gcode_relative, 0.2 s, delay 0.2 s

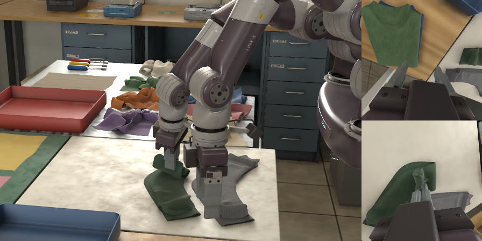R 510 2 855, 5 -30 -95, -26 -92 28, 6. L 393 359 943, 0 0 -100, 26 -96 0, 70. Base. Camera 336 1318 1456, 11 -93 -34, -99 -12 2

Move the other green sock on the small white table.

T1 G91 G1 X0.9 Y2.9 Z-10.4 A0.0 B-0.3 C0.8 S6.0
